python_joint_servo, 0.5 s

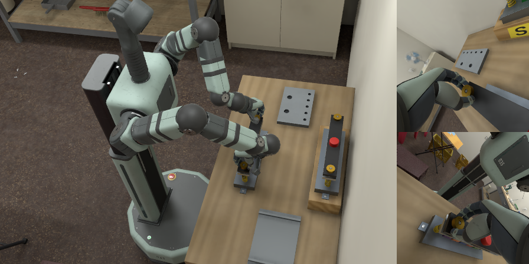R joints 129 3 13 87 -20 -75 -134, 437 -116 130, 0 1 -100, -95 32 0, 22, tips 12 21 105, 20 57 105, 5 55 106, -8 34 55. L joints 140 -14 41 112 60 -26 79, 436 106 133, 0 0 -100, -40 -91 0, 22, tips 13 -22 104, 20 -57 105, 5 -57 105, -8 -34 55. Torso joints 748. Base. Camera 685 -955 1461, -27 56 -78, 95 28 -13
right.servo_j([2.246, 0.046, 0.219, 1.513, -0.356, -1.306, -2.338])
right.gripper.move(0.022)
right.move_thumb(0.012, 0.021, 0.105)
right.move_index(0.020, 0.057, 0.105)
right.move_middle(0.005, 0.055, 0.106)
right.move_ring(-0.008, 0.034, 0.055)
left.servo_j([2.443, -0.253, 0.722, 1.951, 1.050, -0.456, 1.375])
left.gripper.move(0.022)
left.move_thumb(0.013, -0.022, 0.104)
left.move_index(0.020, -0.057, 0.105)
left.move_middle(0.005, -0.057, 0.105)
left.move_ring(-0.008, -0.034, 0.055)
torso.move(0.748)
base.move(0.000, 0.000, 0.000)

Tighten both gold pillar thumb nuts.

right.servo_j([2.329, 0.363, 0.329, 1.781, -0.163, -0.857, -1.848])
right.gripper.move(0.005)
right.move_thumb(0.014, 0.035, 0.101)
right.move_index(0.019, 0.052, 0.104)
right.move_middle(0.005, 0.048, 0.103)
right.move_ring(-0.008, 0.034, 0.052)
left.servo_j([2.551, -0.071, 0.671, 2.281, 0.794, 0.127, 0.809])
left.gripper.move(0.006)
left.move_thumb(0.013, -0.032, 0.102)
left.move_index(0.019, -0.051, 0.104)
left.move_middle(0.005, -0.051, 0.104)
left.move_ring(-0.008, -0.034, 0.051)
